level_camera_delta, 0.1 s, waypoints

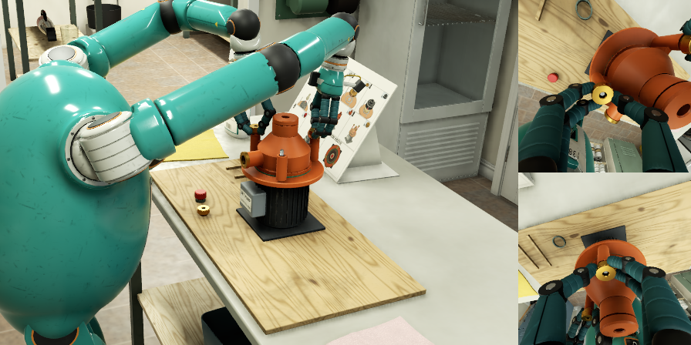R 155 583 1517, -16 98 -8, 24 -4 -97, 16, tips 0 -18 144, 12 11 144, -12 19 146. L 13 586 1521, 14 98 -12, 79 -19 -58, 13, tips 0 15 144, 12 -20 147, -12 -10 143. Base. Camera 813, 2 42 91, 100 -4 0

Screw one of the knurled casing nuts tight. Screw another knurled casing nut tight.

R492498498498498502486t500515493i500492496m500487495 L503497510501499499487t500485493i500515494m500507497 B500500500
